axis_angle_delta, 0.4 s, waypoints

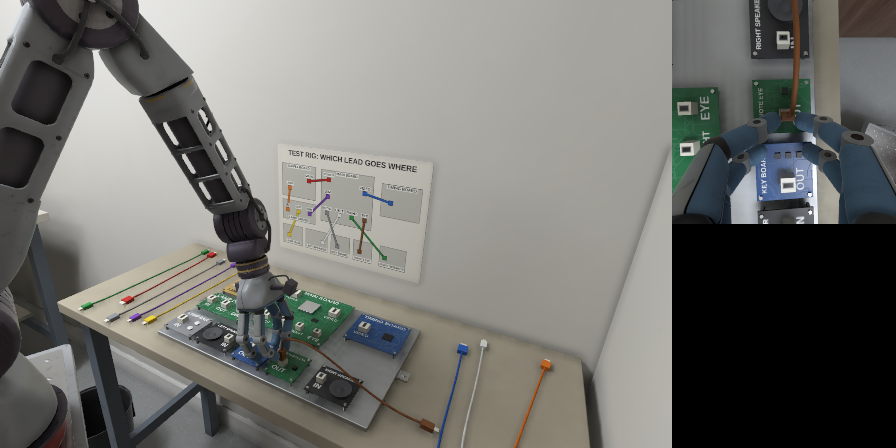R 710 -39 48, 6 -30 -95, -91 -40 7, 13, tips 20 -10 145, 18 19 147, -18 27 147, -18 -27 147. Base. Camera 435 -581 531, 57 74 -35, 80 -60 3

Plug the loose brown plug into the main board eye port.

position: 0.7 0.6 4.6; rotation: 0.42 -0.20 -0.89 19.5; gripper: 1.9; thumb: -0.1 -0.7 0.1; index: 0.0 0.1 0.0; middle: 0.0 -0.4 0.0; ring: 0.0 0.4 0.0
base: 0.0 0.0 0.0
